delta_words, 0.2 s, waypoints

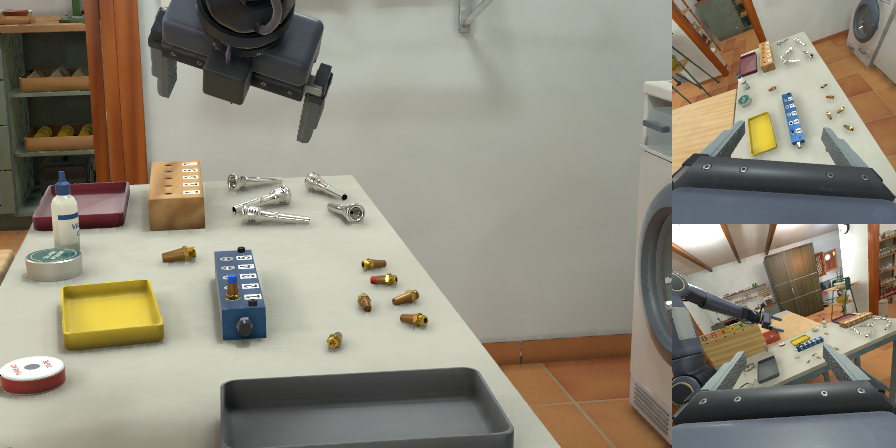R 473 12 912, -99 7 9, 10 22 97, 110. L -84 128 918, -13 61 78, 94 32 -9, 110. Camera 353, 0 25 97, 100 2 0

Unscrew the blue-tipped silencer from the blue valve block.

R right 0 tipaway 0 L left 3 down 39 away 21 tipnear 5 ccw 2 tipleft 2
